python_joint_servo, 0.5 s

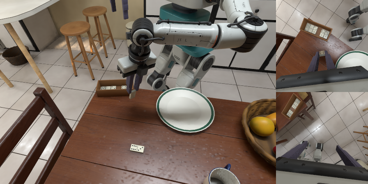R joints 110 41 -85 114 111 -100 76, 375 -148 267, 0 0 -100, 0 -100 0, 128. L joints 79 48 -76 83 89 -85 -57, 549 259 117, 8 -20 -98, -100 0 -8, 24. Torso joints 318. Camera 760 665 567, -35 -60 -72, -84 54 -4
right.servo_j([1.914, 0.711, -1.487, 1.987, 1.937, -1.739, 1.318])
right.gripper.move(0.128)
left.servo_j([1.380, 0.840, -1.321, 1.447, 1.556, -1.483, -0.998])
left.gripper.move(0.024)
torso.move(0.318)

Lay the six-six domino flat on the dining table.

right.servo_j([1.917, 0.709, -1.486, 1.984, 1.940, -1.743, 1.319])
left.servo_j([1.329, 1.050, -1.297, 1.371, 1.674, -1.361, -0.953])
left.gripper.move(0.022)
torso.move(0.317)
